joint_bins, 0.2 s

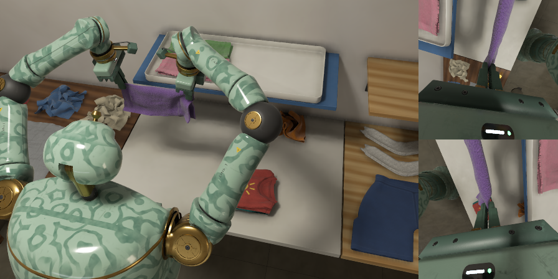R joints 149 27 -113 87 -82 101 -67, 487 -117 460, 18 12 -98, 98 -2 18, 5. L joints 124 26 -77 85 155 -131 24, 492 102 461, 18 -13 -98, -98 -3 -18, 4. Torso joints 317. Base. Camera -325 -414 1217, 64 19 -74, 24 -97 -4

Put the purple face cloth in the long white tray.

132 124 127 108 127 138 112 0 134 117 132 105 132 117 125 0 127 128 128 128
